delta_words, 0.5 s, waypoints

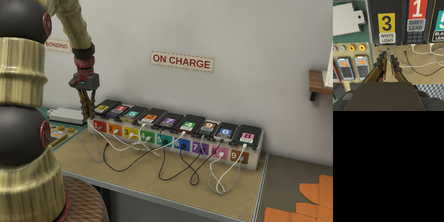R -303 560 1224, 1 100 3, 93 0 -37, 11. Base. Camera 682, 1 40 92, 100 -3 0

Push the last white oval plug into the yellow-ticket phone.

R right 5 up 2 away 18 tipaway 0 close 11
